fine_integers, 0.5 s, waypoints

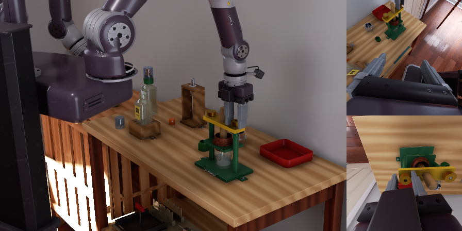R 419 -348 179, 2 -1 -100, 22 98 0, 38. L 281 8 285, 17 -66 -73, -98 -18 -7, 94. Base. Camera -990 -1099 813, 77 53 -36, 56 -83 -3
41869,-34762,17859,3443,30996,-107,3804,28094,760,28544,19697,-16818,8356,9400,0,0,0

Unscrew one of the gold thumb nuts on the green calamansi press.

41884,-34772,17908,-10801,29279,-223,0,28105,755,28543,19701,-16826,8358,9400,13,-6,0
